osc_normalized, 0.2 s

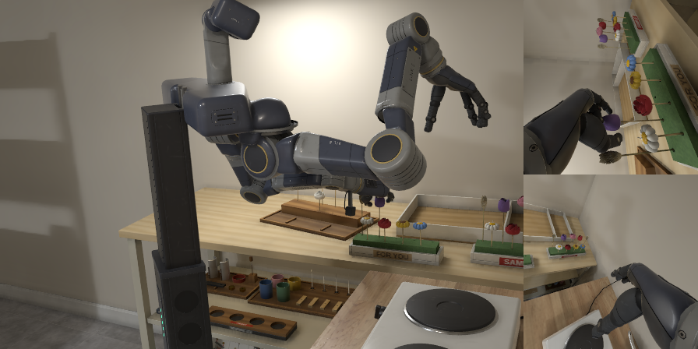R 486 -294 494, 1 1 -100, 100 -8 1, 96, tips 15 -12 123, 21 106 124, 4 106 125, -13 107 122, -28 104 102. L 553 180 170, 41 63 -66, -90 40 -18, 26, tips 15 -18 124, 15 -75 125, 7 -43 69, -10 -42 60, -22 -40 54. Base. Camera -286 -1393 743, 27 93 -25, 95 -30 -7

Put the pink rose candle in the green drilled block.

[0.000, 0.000, 0.000, 0.000, 0.000, 0.000, -1.00, 0.000, 0.000, 0.000, 0.000, 0.000, 0.000, 0.000, 0.000, 0.000, 0.000, 0.000, 0.000, 0.000, 0.000, 0.000, -0.011, -0.017, 0.027, 0.000, 0.000, 0.000, 0.44, 0.000, 0.000, 0.000, 0.000, 0.000, 0.000, -0.006, -0.008, 0.022, 0.000, 0.000, 0.000, -0.007, 0.000, -0.007, 0.000, 0.000, 0.000]
